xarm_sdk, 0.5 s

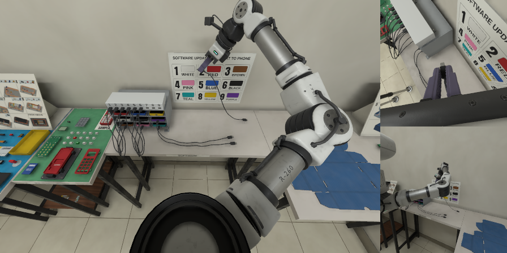R 809 -51 343, 22 52 -82, 93 -37 1, 11. Base. Head 0 49. Camera 248 0 614, 66 0 -75, 0 -100 0
arm.set_servo_cartesian([809.2, -50.9, 343.4, 179.4, -34.6, 68.4])
arm.set_gripper_position(82)
base.move(0.0, 0.0, 0.0)
head.move(-0.1, 48.7)

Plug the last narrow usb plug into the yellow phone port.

arm.set_servo_cartesian([748.0, 60.8, 256.2, 180.2, -31.9, 48.6])
arm.set_gripper_position(0)
head.move(-0.2, 48.7)
